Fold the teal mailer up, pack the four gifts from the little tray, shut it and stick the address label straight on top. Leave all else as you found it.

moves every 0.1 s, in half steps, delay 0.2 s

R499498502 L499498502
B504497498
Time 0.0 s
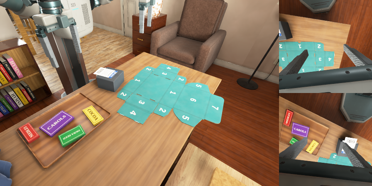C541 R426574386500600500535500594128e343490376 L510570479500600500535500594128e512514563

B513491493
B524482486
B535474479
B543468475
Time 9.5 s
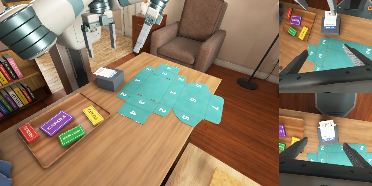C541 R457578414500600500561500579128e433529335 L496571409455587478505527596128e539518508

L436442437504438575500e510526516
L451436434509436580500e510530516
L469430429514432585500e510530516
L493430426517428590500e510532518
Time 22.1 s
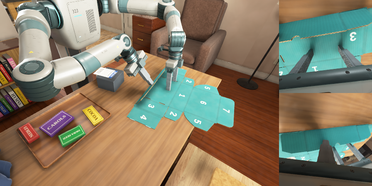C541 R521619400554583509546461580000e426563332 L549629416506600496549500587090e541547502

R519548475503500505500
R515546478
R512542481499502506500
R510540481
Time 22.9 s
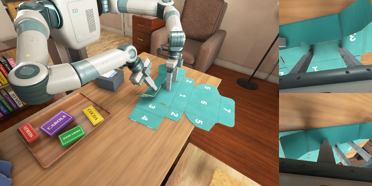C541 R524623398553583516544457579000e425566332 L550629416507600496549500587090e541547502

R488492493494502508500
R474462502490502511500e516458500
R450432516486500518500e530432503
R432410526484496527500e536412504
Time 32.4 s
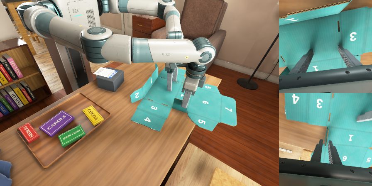C541 R555617365504600508542491590015e467548364 L551629415511599494545500589090e541546502

hold
R500502500500500500497
hold
R500500500500500500497
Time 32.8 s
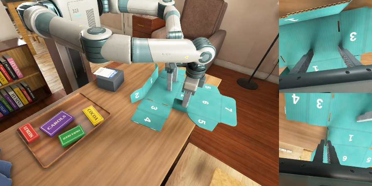C541 R555617364504600508542491590007e467548364 L551629415511599494545500589090e541546502

hold
hold
R492492502496500493500
R481484507492502483500e447488433 Le499518494
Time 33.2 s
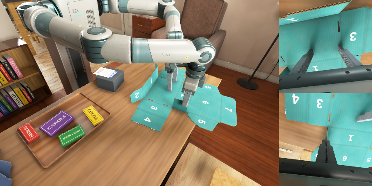C541 R555617365504600508542491590002e467548364 L551629415511599494545500589090e541546502

R470478511488502474500
R459476516486504468500
R451476520485504464500
R446480525485504462500
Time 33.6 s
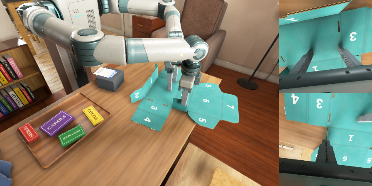C541 R552614366517598500542492590002e456547351 L550629415511599494546500589090e541546502

R445484528482504461500
R445492530482504461500
R445502530481504463500
R446510531481502463500
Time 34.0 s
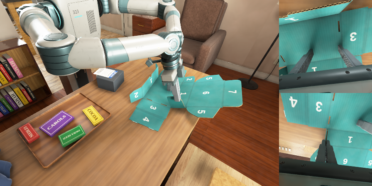C541 R545612368538592490542493591003e441546339 L550629415511599494546500589090e541546502

R448518531479502466500
R452526530478502466500e470540485
R456534529478502468500
R457542529478502470500
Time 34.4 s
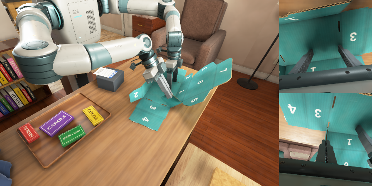C541 R537612373558578477541496591003e433551334 L550629414511599494547500588090e541546502

R461544526484502475500
R474538519490500484500
hold
R496516507
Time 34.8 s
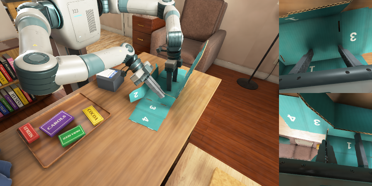C541 R530616376571563467543500590003e430561334 L550629414511599494547500588090e541546502

hold
hold
L507528502
L508516498500494498500
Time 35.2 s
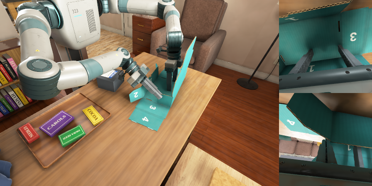C541 R529618377572560466543500590002e430562334 L550629414511599494547500588090e541546502

L511500493
L510482491
R499510504 L510466500495494497481e502476510
R499518504 L514456542480496503500e520468586
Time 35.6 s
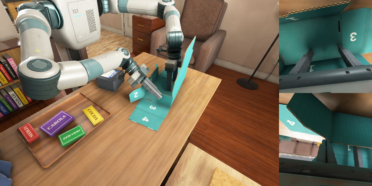C541 R529618377572560466543500590002e430562334 L551629414511599494545500589090e541546501

R497528503e500510502 L523454589465500508482
R499530504 L539462620453516511500
R501528504 L551466626448540506496
L552474607452562495500
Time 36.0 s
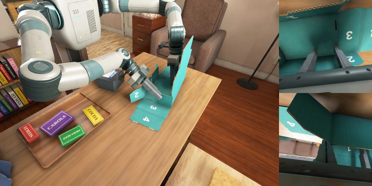C541 R529619377573560466542500591002e430562334 L554623421509598483544511589058e545542522

L551478583459576483500
L546482563465584475497
L545484549470586470500
L543486543473586463500
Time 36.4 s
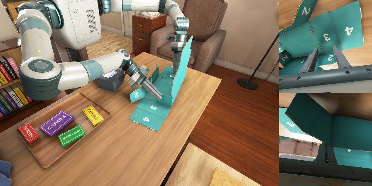C541 R529619377573560466543500590003e430563334 L563618439500589454576530558051e544549552

L542488537475588457500e482564545
L543490533476590450500e481582531
L544492531476592444500e482582519
L543494527478590442500
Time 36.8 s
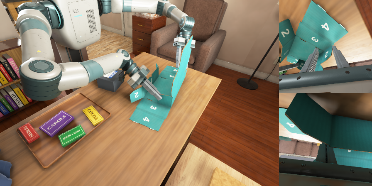C541 R529620377573560466543500590002e430563334 L570616445493582444597519516051e541559562

L525498509483568455500
L500502484490540474500
L477508456
L468510436
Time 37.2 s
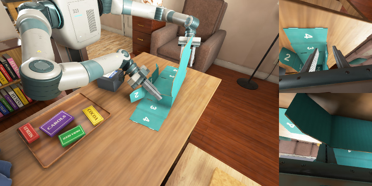C541 R529620377573560466543500590002e430563334 L576615448489578438595490470051e539566562

L462514427
L459516430501500498494
L445518458505492486500
L426518493511484471492
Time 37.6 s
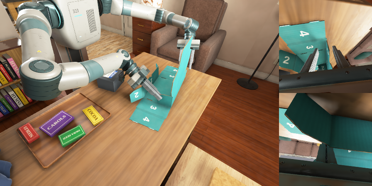C541 R529620377573560466543500590002e430563334 L571617439488577438593487466051e540569556

L410516503521482458500
L406514485531484449489
L422512449538486446500
L445508416546490442490e528472314
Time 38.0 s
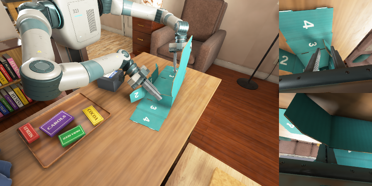C541 R529620377572560466542500591003e430563334 L559620436507583444592474472028e541566556

L481502404545492446494e518464290
L508494405539496456500
L527494422529498468500
L535494440520500481500
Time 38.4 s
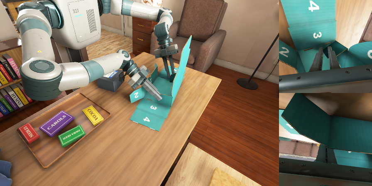C541 R529620377572560466542500591002e430563334 L551622424536587466583453468020e544561526

L532496462514500488500
L522498478507500496494
L499498502501500504500
L474496529495500512494
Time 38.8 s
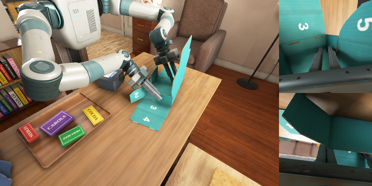C541 R529620377572560466542500591003e430563334 L556621414546586477577449463020e543558512

L466494566495500524500
L474492599498502535500
L489492593500502535500
L496494563502502524500
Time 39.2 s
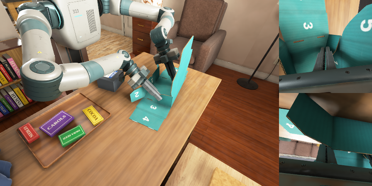C541 R529621377572560466542500591002e430563334 L552621420539589476581454463006e544559522

L497498530
hold
L499500502500500502500
hold
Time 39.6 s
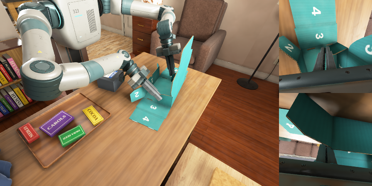C541 R529621377572560466543500590002e430563334 L552620430527593476586465462006e545558530

R497516503 L504500518503500503495
R497524503 L520498584512504514500
R497530503 L529498647520506524500e498474603
R497532503 L507498669525506529500
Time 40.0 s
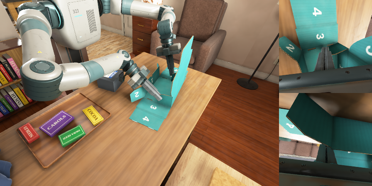C541 R529621377572560466543500590002e430563334 L552620431525594477586467461000e545558533

L459502654525504529500
L379504632524502521500
L324506614520502514500
L331504557514500507500
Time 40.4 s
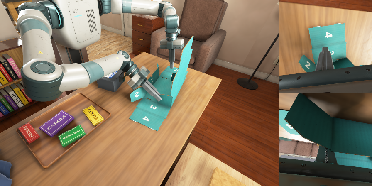C541 R529621377573559465543500590003e430564334 L551620457511599489589485456000e544554551

L376504489509500504500e509504444
L432504422
L476504393
L531502416
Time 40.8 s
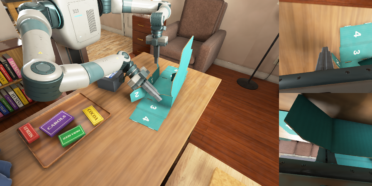C541 R529622377573559466543500590002e430564334 L526621463507600496589492455000e544555547

L576500455500500500530
L585500476
L565500472498500500540
L530502452498500500534
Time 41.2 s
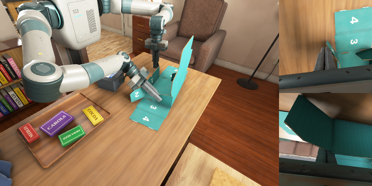C541 R529622377573560466543500590002e430564334 L534621452506600497589493455030e545555537

L500502432
L476502417500500498492
L462500410500500498466
L454498420e492500416
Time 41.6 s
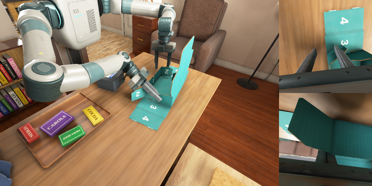C541 R529622377572560466543500590002e430564335 L537622444505600497589494455060e545556528

L454498437500502500477e492498432
L461496458e494494450
L471496472e496498468
L481496480
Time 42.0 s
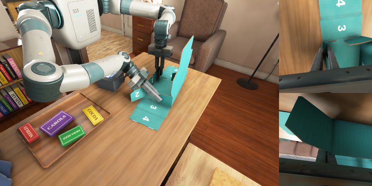C541 R529622376572560465543500590003e430564334 L530622432506600498589494455008e544555517

L488498484496502499532
L494498491
L498500500498504499540
L523502525500502498522
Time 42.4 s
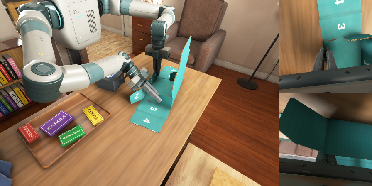C541 R529622377572560465543500590002e430565334 L527621430506600497589494455040e544555514

L547500542500500500514
L565500567
L570500588500496500471
L576500603500480500500
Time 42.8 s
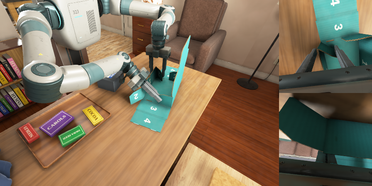C541 R529622377572560466543500590002e430565334 L532622434506600497589493455065e545555521

L581500608499458502476
L582502595499432502500e497500589
L583504579499412504491e495500567
L581506565499400504500e495500548
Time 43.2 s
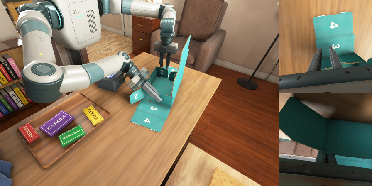C541 R529623377572560466543500590002e430565334 L545622450506600497595494468026e545556539

L580508559499394506492
L579508555499394504500
L579508555499394504492
L579508555499394504500
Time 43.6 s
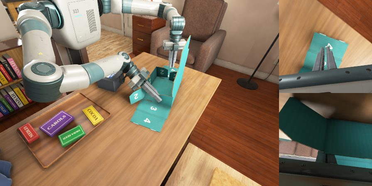C541 R529623377572560466543500590002e430564334 L560623462503600499595497531008e544556546

L574506552499398504500
L554504538501428504500
L529502520500460502500
hold
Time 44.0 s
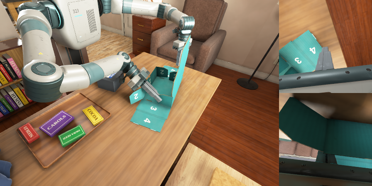C541 R529623377572560466543500590002e430564334 L571625469500600500567500574000e543558550

hold
L498498500500500498500
hold
hold
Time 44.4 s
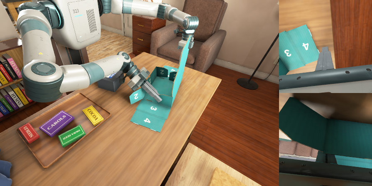C541 R529623377572560466543500590002e430564334 L574625471500600500558500581000e543558550

hold
hold
L500500500
hold
L500500498
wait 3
R497526505504498509500 L490498502500498500500
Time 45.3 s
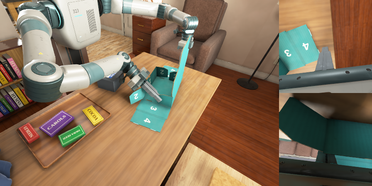C541 R529623377572560466543500590002e430564334 L574625471500600500559500581000e543558550

R499534504506498515500 L482498504500496500500
R499542502509500519500 L475500506500492500500e498496511
R499548502509500519500 L474500504500492500500
R500548502508498517490 L474500504500492500500
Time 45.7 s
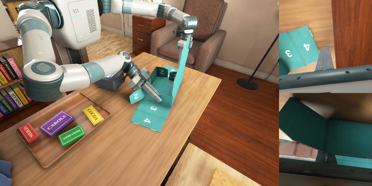C541 R529624377570563466544500590003e431564335 L572625471500600500557500582000e543558552

R500544500506498517500 L474498504500492500500
R500540500 L480500503
hold
hold
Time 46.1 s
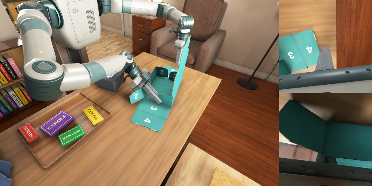C541 R529626377567566467544500590002e431564335 L567625472501600500553500585000e543558554

hold
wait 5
L503500497
hold
hold
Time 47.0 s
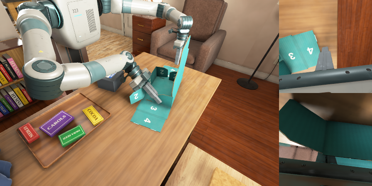C541 R529626377567567467544500590002e431564335 L567625472501600500553500585000e543558553

hold
hold
L499516494
L496530491
L493536487
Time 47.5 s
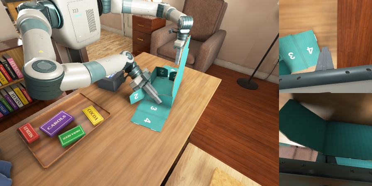C541 R529626377567567467544500590002e431564335 L567625472501600500553500585000e543558553

L495528487
L494516485
L494506483
L494504485
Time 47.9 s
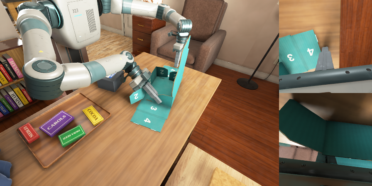C541 R529626377567567467544500590002e431564335 L566630470501600500553500585000e543561551

L495504487500500498500
L498502490492500485500
L498498490487500470500
L498494490480500458500
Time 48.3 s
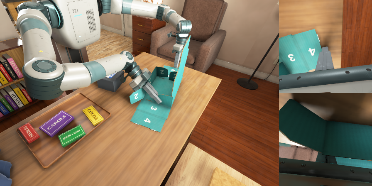C541 R529626377567567467544500590002e432564335 L566630469503600500553498585000e543561551

L498492490477496456500
L494494491471468472500
L491494490462444497500e484518545
L491488488457448518500
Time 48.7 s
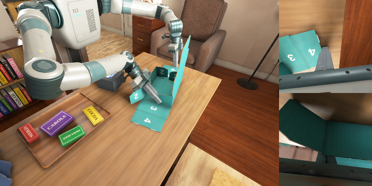C541 R529626377567567467544500590002e431564335 L566629469524597491550495586000e541562560

L490476484454470530500
L490460476453494534500
L488446466453508534500
L484434452458516531500
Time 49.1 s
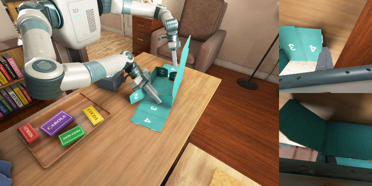C541 R529626377567567467544500590002e431564335 L565626468518594472526522594000e537564570

L479430439467520524500
L475430430481520515500
L477432421491518506500
L491432412501512496500
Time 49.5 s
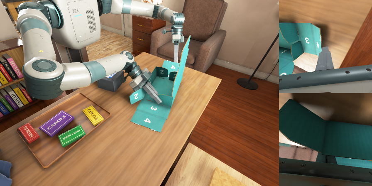C541 R529626377567567467544500590002e431564335 L562616462502589455529543586000e537563571

L506432398505504486500e537460397
L512440386506494474500
L509454383503486462514
L500476389501482452500
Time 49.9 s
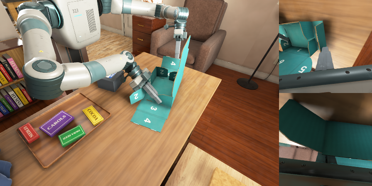C541 R529626377567567467544500590002e432564335 L561604445503589455536541584000e542558557

L497492402498482447540
L496510425495482446540
L497522443495484446528
L494534458495486446500
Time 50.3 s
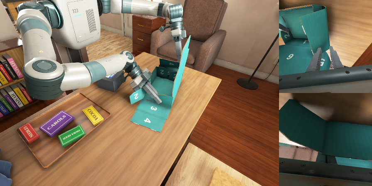C541 R529626377567567467544500590002e432564335 L561602431528586457537531587054e545557541

L493540463496488448492
L492548467497490453500
L492554473498492459483e489554447
L494562483500494467500e488552460
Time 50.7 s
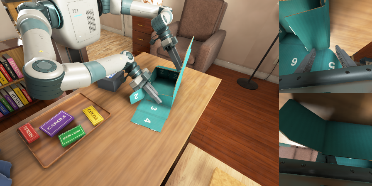C541 R529626377567567467544500590002e432563335 L560607423559570459538521590063e544564532

L499570494504496472485e489546472
L503576503512498481500
L503576505517502486490
L508558515520502491488
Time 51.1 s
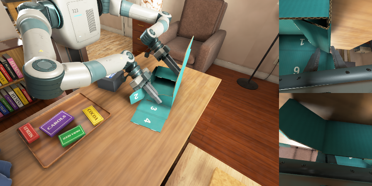C541 R530626377566568467545500590002e432563335 L560615422573557462538513592037e542571526

L506542515519502493490
L506526515514502499494
L505522511509502502490
L504514509505500505478
